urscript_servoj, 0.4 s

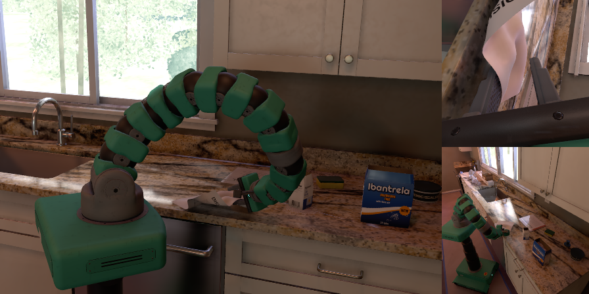R joints 8 17 23 26 17 23 -64, 441 76 76, -15 91 -39, -19 36 91, 36. Torso joints 419. Camera -260 -1191 619, 44 86 -26, 89 -45 3
servoj([0.1420, 0.2949, 0.4022, 0.4569, 0.2989, 0.3995, -1.1230])
rq_move(172)
set_torso([0.419])

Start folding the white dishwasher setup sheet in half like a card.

servoj([0.2762, 0.2194, 0.3249, 0.5331, 0.3348, 0.2933, -0.9061])
